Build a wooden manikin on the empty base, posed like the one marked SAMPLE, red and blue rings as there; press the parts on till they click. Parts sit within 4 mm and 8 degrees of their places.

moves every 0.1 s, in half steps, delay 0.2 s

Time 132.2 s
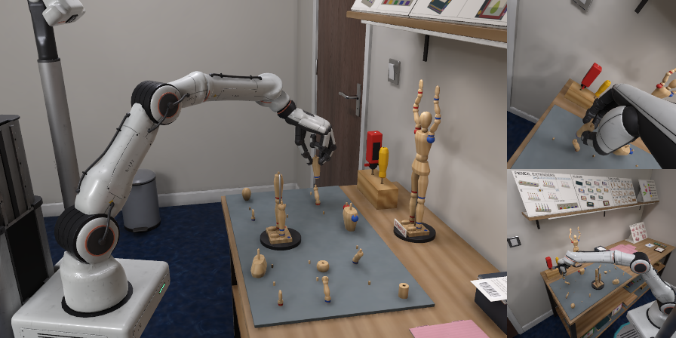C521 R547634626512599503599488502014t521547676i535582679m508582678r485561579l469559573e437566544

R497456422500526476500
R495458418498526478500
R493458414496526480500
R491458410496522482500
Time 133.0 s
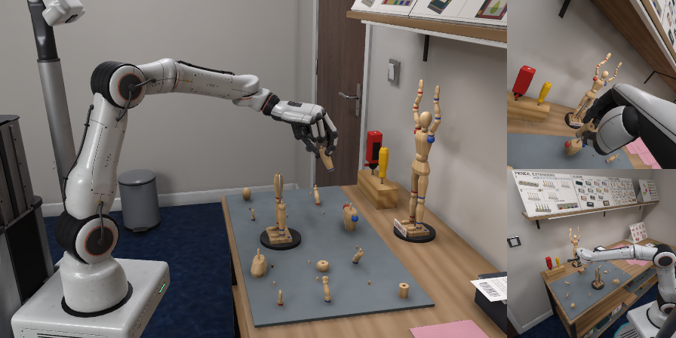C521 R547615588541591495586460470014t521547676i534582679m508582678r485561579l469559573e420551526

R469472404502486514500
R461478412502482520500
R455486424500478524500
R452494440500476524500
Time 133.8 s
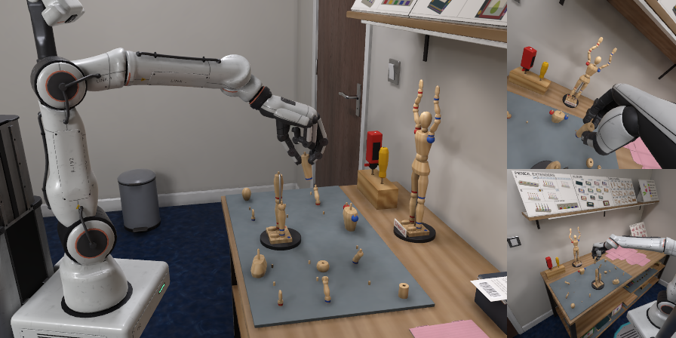C521 R530609556517598504598483494014t521547676i534582679m509582679r485561579l469559573e396545501

R448534496498484516500
R462536500498492512500
R476534502498496508500
R488528502
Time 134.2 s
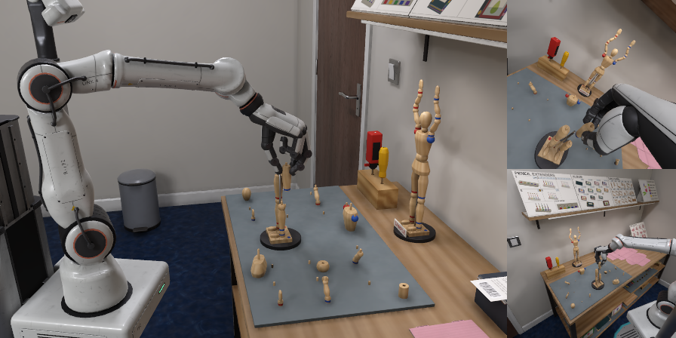C521 R517616554504600503600496509014t521547676i534582679m509582679r485561579l469559573e390545499

R496518500
R500508498
hold
hold
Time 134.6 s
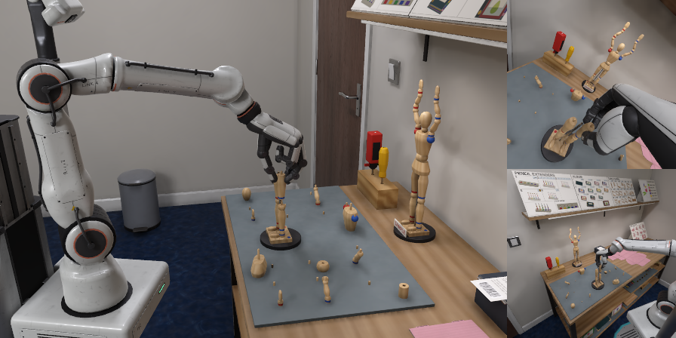C521 R515621554501600502599499510014t521547676i534582679m509582679r485561579l469559573e389545498

hold
R498502500498500498500
R496506500498500496500
R496508500498500498500
R498508498
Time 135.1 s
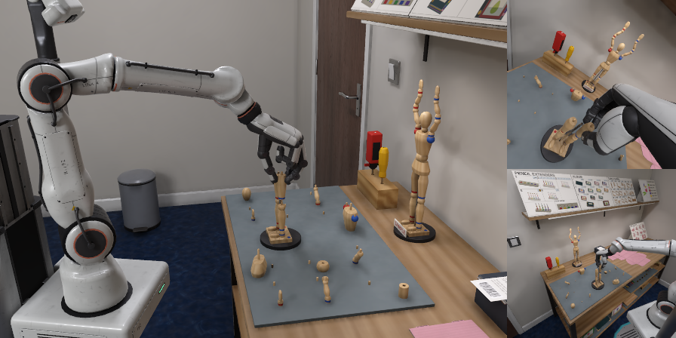C521 R515622554502600502599498510014t521547676i534582679m509582679r485561579l469559573e390545498

R500510498
R500508498
R498504498
hold
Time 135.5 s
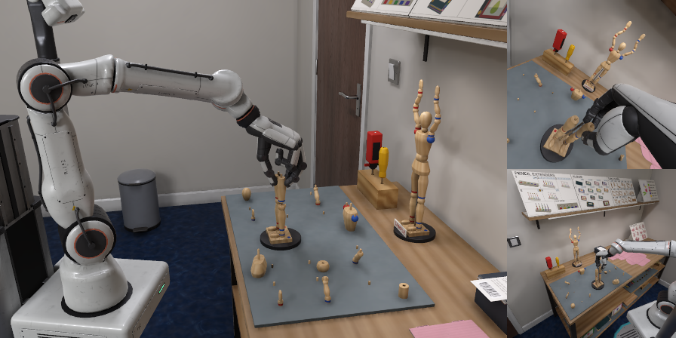C521 R515624555503600501599497510014t521547676i534582679m509582679r485561579l469559573e390545498

hold
hold
R500500498t503528490i497484493m499487493
R500502498t503530489m499486493
R500504498i496484493
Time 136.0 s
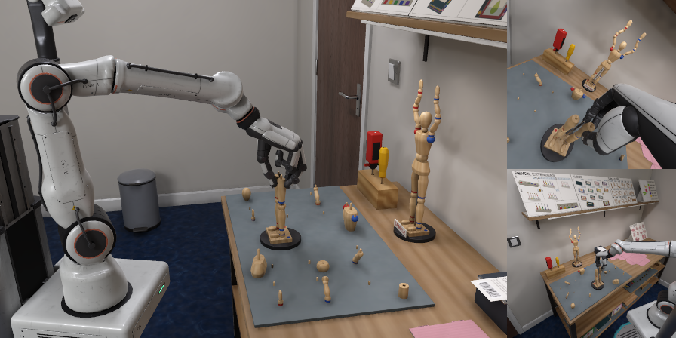C521 R515625554503600501599497510014t521547676i534582679m509582679r485561579l469559573e390545498

R498504498t503530489i496484494
R498508498
R500512498
R500518498
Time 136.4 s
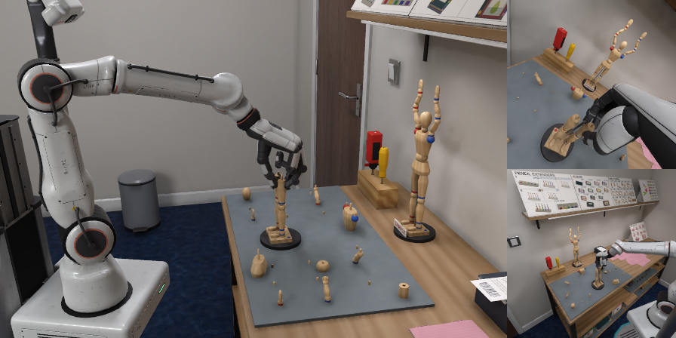C521 R515626554502600501599497510013t521547676i533582678m508582678r485561579l469559573e390545498

R498522498
hold
R498520498t503530489i497484494m500485493
hold
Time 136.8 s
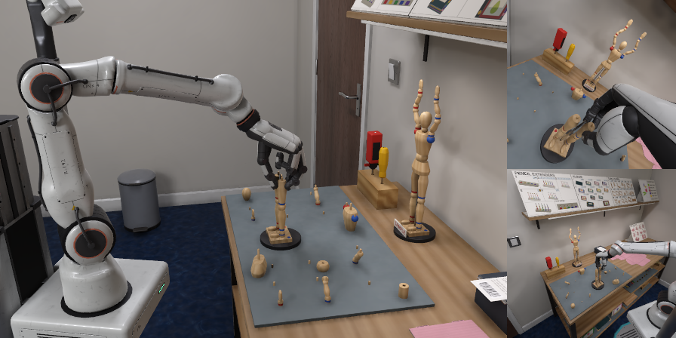C521 R515626555503600501599497510013t521547676i534582678m508582678r485561579l469559573e390545499

hold
R498514498
R498508498
R498502498
R498496498
hold
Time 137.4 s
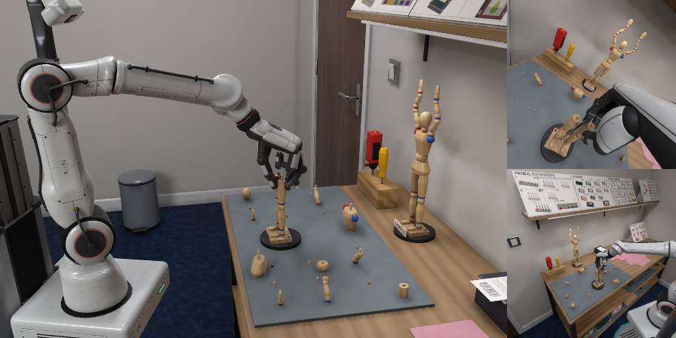C521 R515626555503600501599497510013t522547676i534582678m509582678r485561579l469559573e390545499

hold
Rt502523492i498488496m499488494
Rt501508498i499496499m500496498
Rt500499500i500501500m500501500
R500500498t500499500m500501500
Rt500499500i500502500m500502500
R498500498t500498500i499502500m500502500
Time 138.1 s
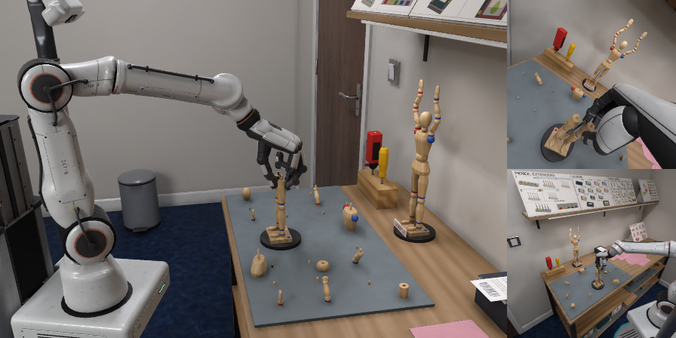C521 R515626555503600501599497510016t522546677i535583678m509583679r485561579l469559573e390545498

Rt500495500i499507500m500507500r500499502l500499502
Rt500489500i500511500m500513500r500500505l501498505
Rt500492500i500510500r500498505l500499504
Rt500497500r501495506l502497505
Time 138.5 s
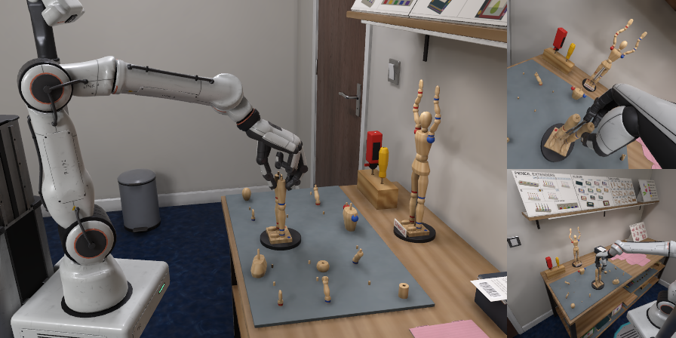C521 R515626554503600501599497510023t521543677i534587678m508587679r485561580l469559573e390545498

R500496498r500497506l501497505
R500490498m500500499r500498505l501498504
R498480498r500500503l501500503
R498468498r500500503
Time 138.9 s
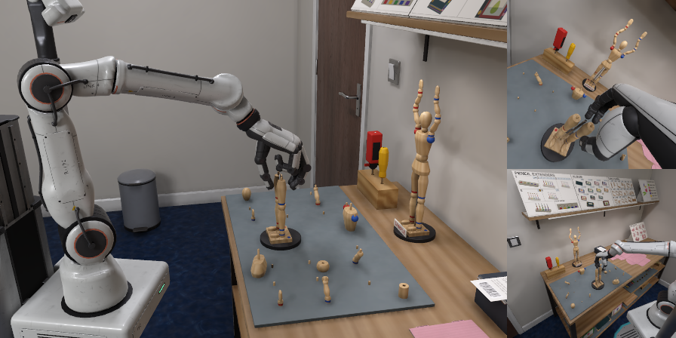C521 R515626554503600501599497510040t521536677i534597678m508598679r486556588l470555580e390545498

R498462500l500501502
R500458500r500501502
R500462498
R500470498
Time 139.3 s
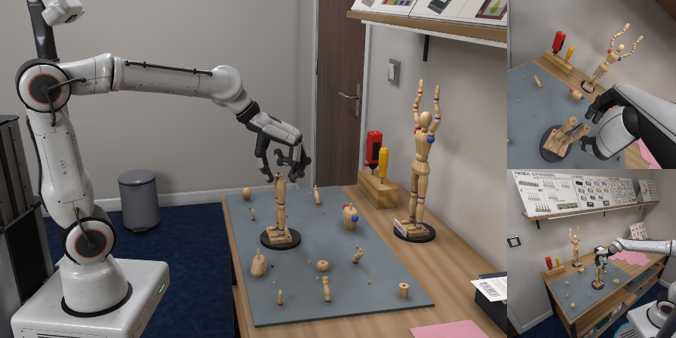C521 R515620555503600501599497510040t521536677i534597678m508598678r486556592l470555583e389545498

R498482498
hold
hold
R500500498
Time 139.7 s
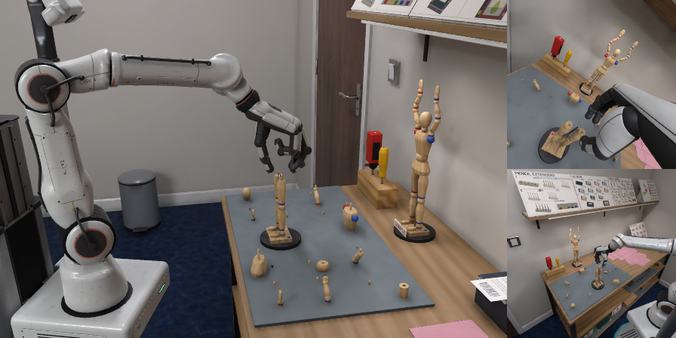C521 R515613555503600501599497510040t521536677i534597678m508598678r486557594l470555584e389545498

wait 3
Rt499495501i499506501m500496498
Rt500481503i497523503m499478483
Rt500464502i493536502m499465456
Rt501461498i491539496m500475447
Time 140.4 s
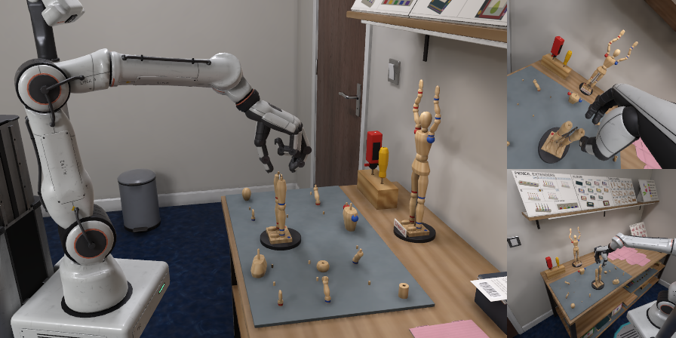C521 R515613555503600501599497510044t521533677i533602679m508594675r486557594l470555584e389545498

Rt500470495i492526494m501491458
Rt500484496m501497479
Ri498508497m501497490
Rm501500493
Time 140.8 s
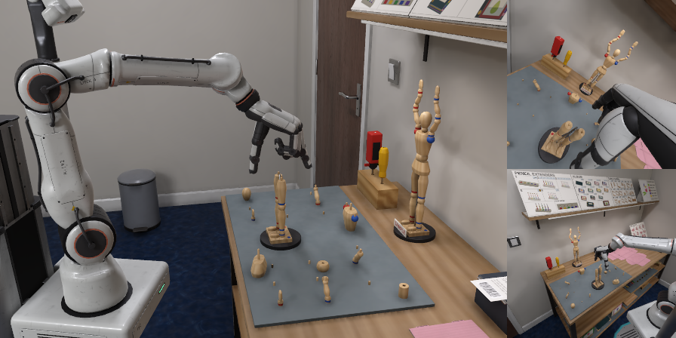C521 R515613555503600501599497510093t521488676i523643678m508563615r486557594l470555584e389545498

hold
hold
R498498494500502500500t500510502i499497501
R496498490500504500500t500516501i499491500
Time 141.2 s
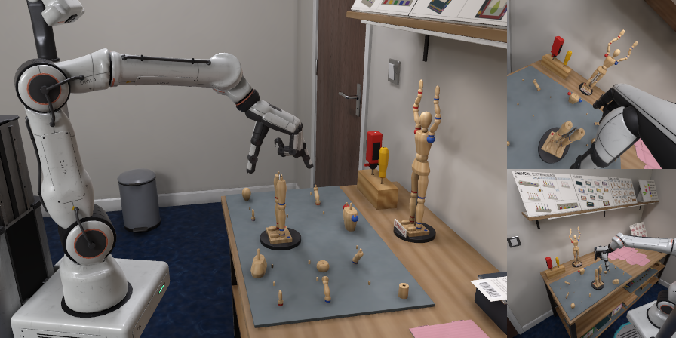C521 R515613555503600501599497510097t521485675i522644678m509562606r486557594l470555584e389545498

R492504486498506500500t500516501i500490500
R490510480498506500500t500511500i500491499
R488516476498508500500t500512500i500491500
R486520470496508500500t500513500i500488500
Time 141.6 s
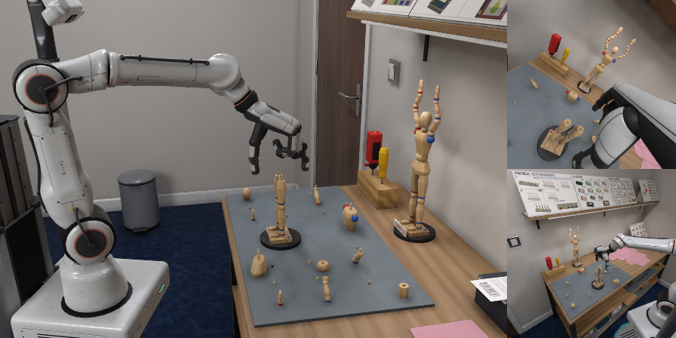C521 R514614552503600500600498507074t522502677i521633678m509562606r486557594l470555584e388545497

R486524468496510500500t500512500i500489500
R484528464496514500500t500509499i500489500
R482534462494516502500t500509493i500488492
R480538458492518502500t500510486i500488486
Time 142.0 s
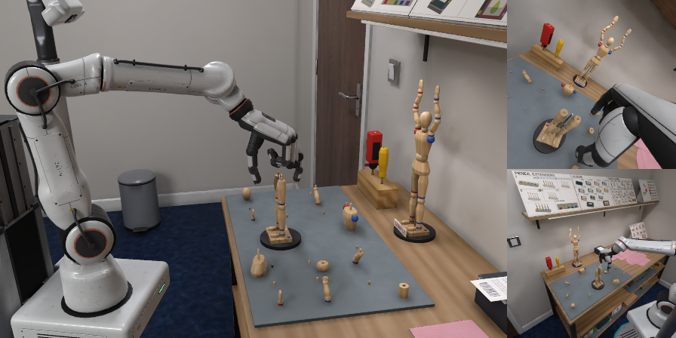C521 R511619546503600498600497499052t521517677i521619678m509562606r486557594l470555584e384546496

R480538458492518502500i502489481
R480540460492520502500t500503491i502490487
R482542460492520502500t502506491i502490494
R482540460492520502500t502511493i501491499
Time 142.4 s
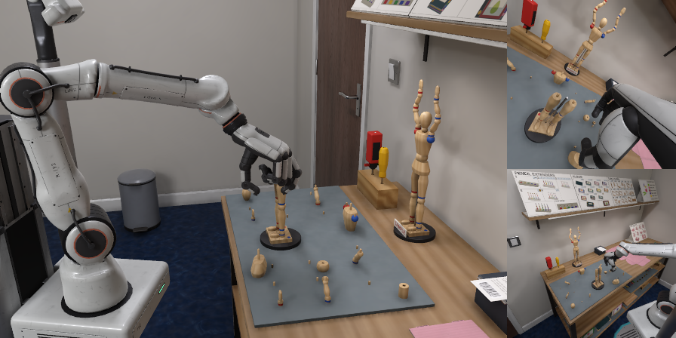C521 R506628537501600493599498485032t522528663i523601660m509562606r486557594l470555584e382546494

R482540460492520504500t502511496
R484540462494518504500i501494500
R484542466494516504500t501504499
R486540468494514502500
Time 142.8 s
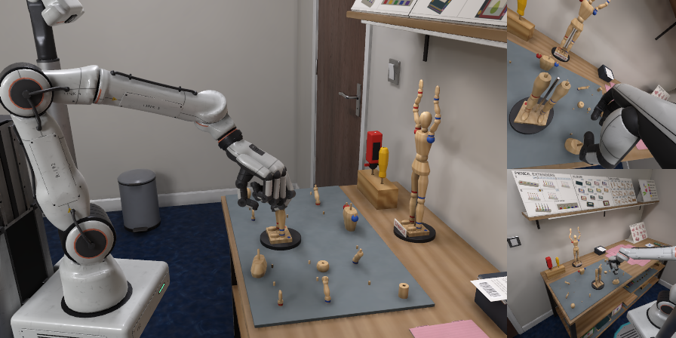C521 R502637528497599489596499471015t524540655i524591657m509562606r486557594l470555584e381546494

R488536472494512502500t500502500
R488532476496510502500t500502500
R492530480496508502500t499500500
R494530484498506502500t500501499i500497498m500500498r500500499
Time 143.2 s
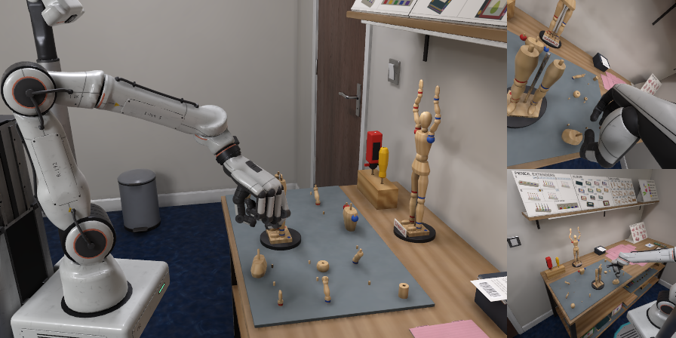C521 R499645521494599486592500461010t525543655i525588657m509562606r486557594l470555584e383546495

R496526488498506500500t500502500i500500499m499500500r500500501
R496524492498506500500i500501500r500500501
R496520496m500500501
R498514498
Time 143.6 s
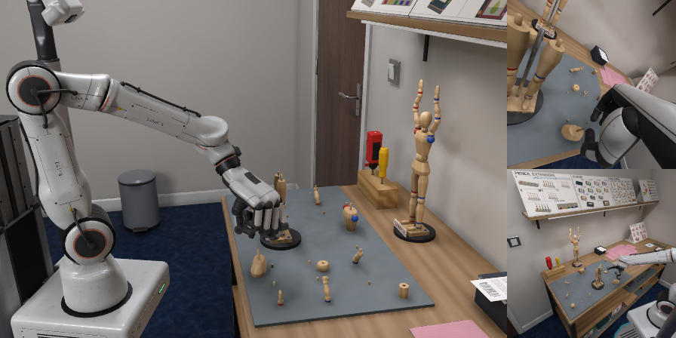C521 R498652518493599485590500456008t525545654i525587656m509562605r486557594l470555584e385546496

R500510498
R500508498
hold
hold
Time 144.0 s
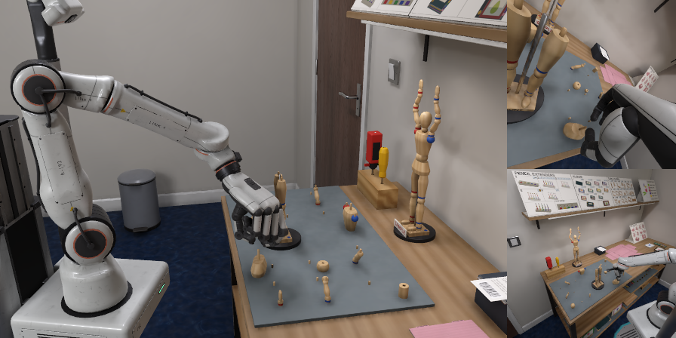C521 R498655518493599484590500456007t525546655i525588656m509562606r486557594l470555584e387545497

hold
R500506500
R500512500498502502500
R500520500
R500524500
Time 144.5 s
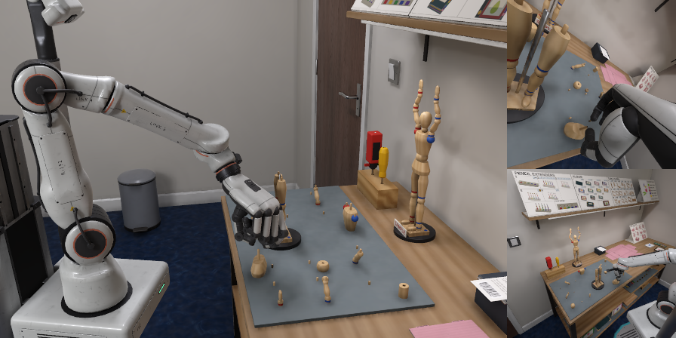C521 R498656518492598484590500456007t525546655i525588656m509562606r486557594l470555584e387545497

R498524498
R500518498
R500510498
R500506500
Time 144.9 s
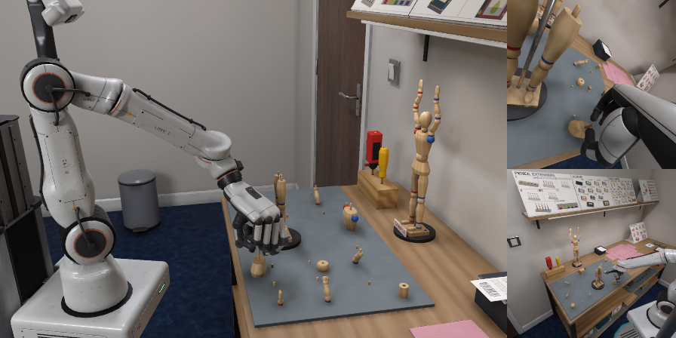C521 R498661518491598483589500455007t525546655i525588656m509562606r486557594l470555584e391545499

hold
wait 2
Rt500505500i500495500
hold
Ri501495500
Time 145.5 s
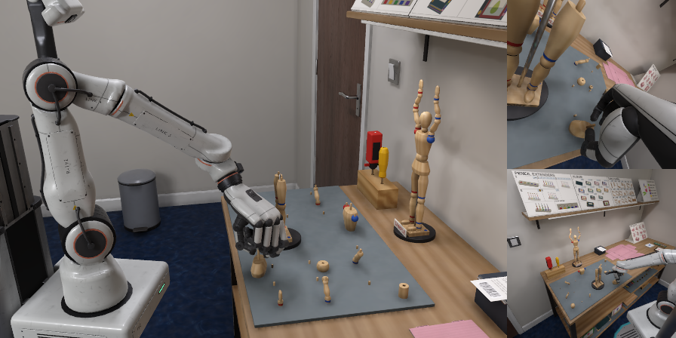C521 R498663518492598484589500455007t525546655i525588656m509562606r486557594l470555584e392545500

Rt500503500i501495500
Ri501495500
Rt500503500i500495500
Rt500504500i500495500
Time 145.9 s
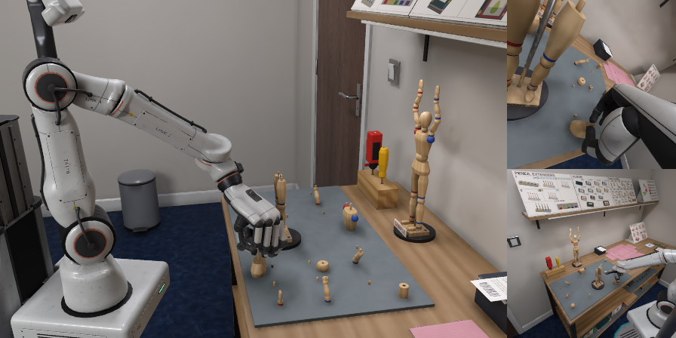C521 R498663518492598484589500455000t525551655i526582657m509562606r486557594l470555584e392545500

Rt500504500i500495500
Rt500501498i500498498m500500499r500500499
Rt501504497i501495496m500500496r500500496l501501497
Rt501507496i502493495m500499495l501501496
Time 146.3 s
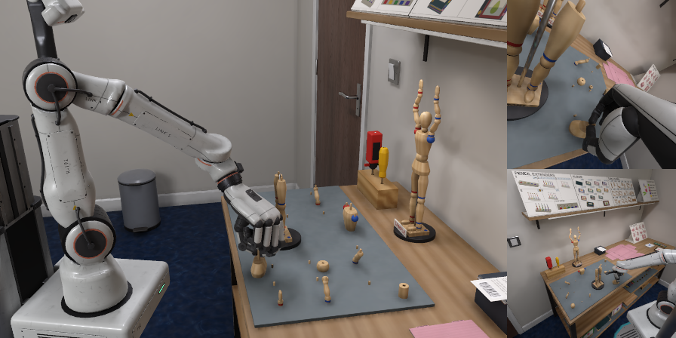C521 R498662518492598484589500455000t524554655i526577658m509561606r486557594l470555584e392545500

Rm500500495r500500496
R498498498t501508497i501493497m500500495r500500496l501501497
R498494498t501507497m500500495r500500496l501501497
R500488498t501506498i501494498m500500496r500501496l500501497
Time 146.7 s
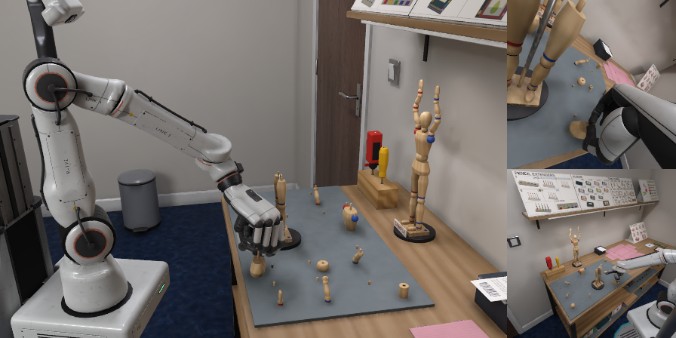C521 R498663518492598484589500455000t525554654i527576656m509561600r486557590l470556581e392545500

R500480500t500503499i500497499m500500496r500501496l500500497
R500476500i500497498m500500496r499501496l500501497
R500474498m500501496r499501496l500501497
R500476498
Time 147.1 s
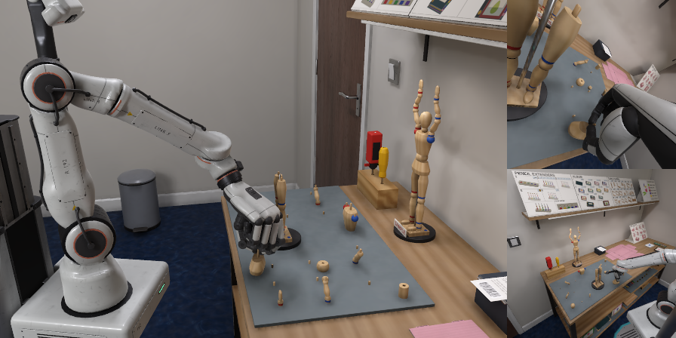C521 R498660518492598484589500455000t524554654i527576657m509561594r486558585l470558577e391545499

R498482498m500502499r500502498
R498490498
hold
R500498500
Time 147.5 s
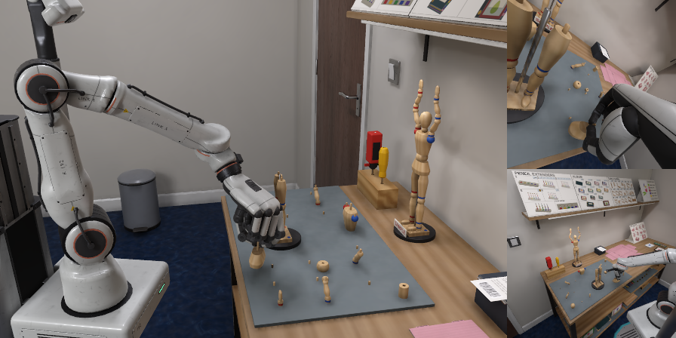C521 R498656518492598484589500455000t524554654i526576657m509563590r486559581l469559574e388545498

hold
hold
R500488498
R500472500500498500500
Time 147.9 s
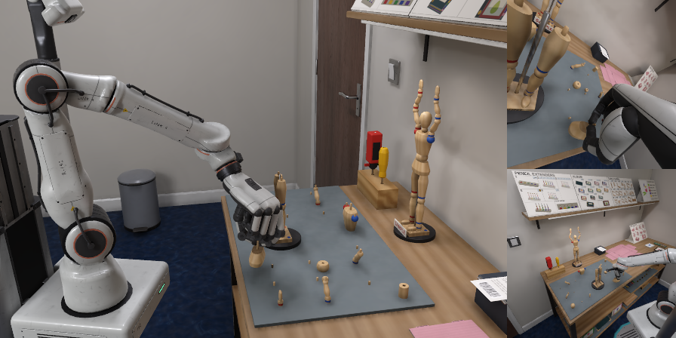C521 R498655518492598484589500455000t524554654i526576657m509564590r486560580l469559574e388545498

R498454504500496500500
R494442510500494498500
R492426520500492498500
R492414534500490498500i501496498r499501500
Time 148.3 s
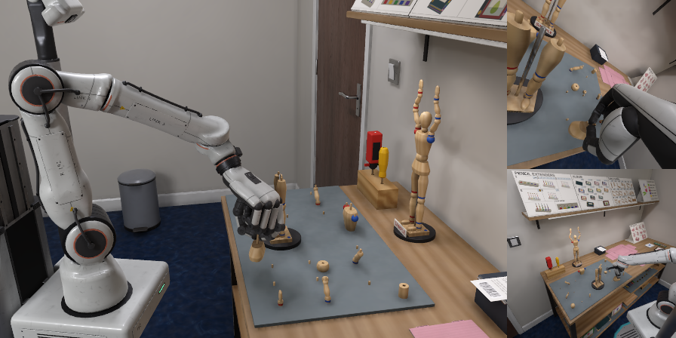C521 R498650518492598483590500456000t524554654i526576657m509564590r486560580l469559574e385546496

R494416546498488498500t501504498i501495497m500500499r499501499l500500499
R498418558498484498500t501505498i501494497
R505424568500482498500t501506497r500501499l500501499
R513430574500482498500t501507497i501493496
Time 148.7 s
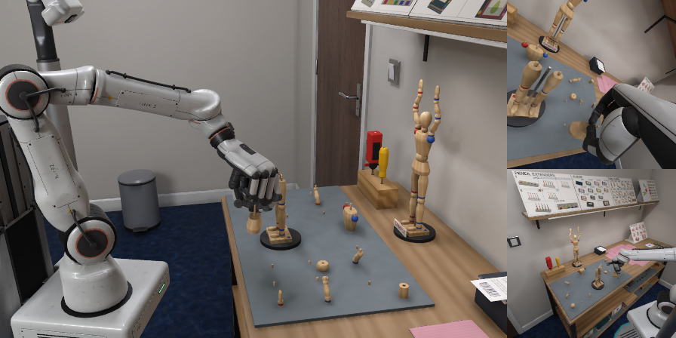C521 R497632526497598482593497463000t524554654i526576657m509564590r485560580l469559573e380547492

R523438576500482498500t502508497i502492496
R531448574500482498500
R539456568500484498500t501508496
R542464558502486498500
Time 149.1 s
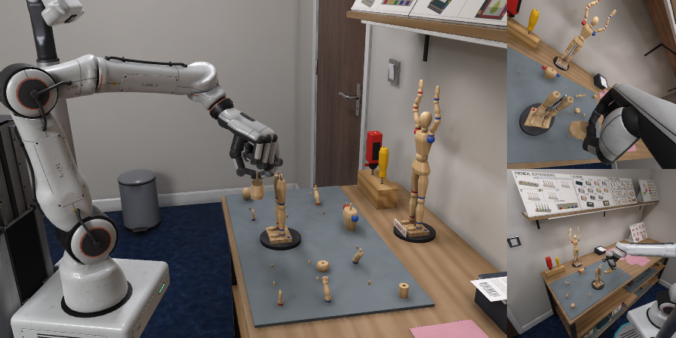C521 R499617541502598481597494476000t524555654i526576656m510564589r486561580l468560572e385546492

R544472546502488498500
R540482534502492496500
R534492524502494496500
R526500516502494498500
